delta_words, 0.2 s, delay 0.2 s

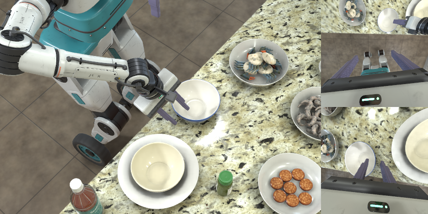R -8 1126 678, 39 92 9, -68 35 -65, 45. L -25 879 907, 0 100 0, -51 0 -86, 128. Camera 1188, -5 85 53, 100 5 0

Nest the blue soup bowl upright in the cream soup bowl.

R right 1 down 4 tipaway 0 L right 0
